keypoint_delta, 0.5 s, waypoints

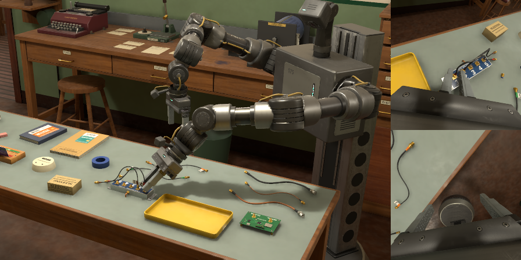R -51 767 1795, 0 100 0, -45 0 89, 110. L -139 811 1433, -68 68 -29, -39 0 92, 15. Camera 849, 1 40 92, 100 -2 0

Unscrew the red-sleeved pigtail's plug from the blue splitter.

R500500499500500500500500500 L500501432525500633472501632
